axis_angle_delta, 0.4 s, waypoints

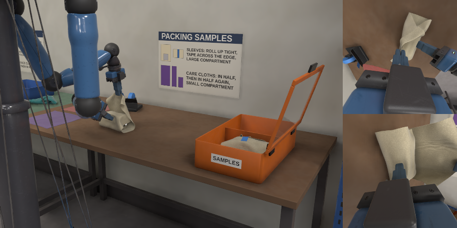R 430 8 66, 81 -4 -59, 58 -2 81, 0. L 499 4 186, 17 0 -99, -98 4 -17, 2. Base. Camera -814 -1193 560, 80 53 -27, 55 -83 0

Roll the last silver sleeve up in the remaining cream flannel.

right position: 2.4 -0.1 1.2; rotation: 0.29 -0.95 -0.05 0.9; gripper: 0.0
left position: 3.2 -0.1 -1.3; rotation: 0.41 -0.91 0.03 0.6; gripper: 0.2
base: 0.0 0.0 0.0
